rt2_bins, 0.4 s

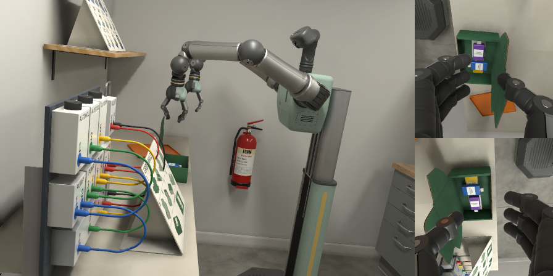R 581 -165 1176, 1 20 -98, -100 0 -1, 51, tips 0 -36 145, 23 34 147, 0 33 147, -23 34 147. L 654 156 1173, 0 -19 -98, 100 -1 0, 34, tips 0 26 145, 23 -25 146, 0 -25 146, -23 -25 147. Base. Camera 612 1803 1451, -7 -97 -21, -99 4 13

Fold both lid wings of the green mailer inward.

0 127 128 108 128 128 128 149 128 128 128 128 128 128 128 128 128 128 128 128 127 128 109 128 128 128 187 128 128 128 128 128 128 128 128 128 128 128 128 128 128 128
